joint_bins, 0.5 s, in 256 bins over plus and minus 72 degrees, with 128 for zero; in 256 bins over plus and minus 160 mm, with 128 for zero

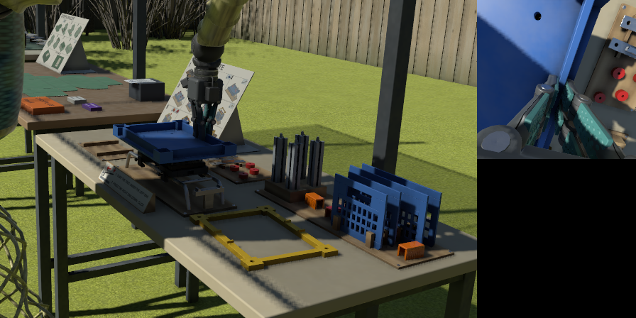R joints 109 22 50 108 -79 -55 -17, 661 -11 145, -2 0 -100, 100 5 -2, 8. Torso joints 703. Base. Camera -112 -1554 562, 48 83 -27, 87 -49 5

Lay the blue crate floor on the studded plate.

127 127 127 127 127 129 128 0 128 128 128 128
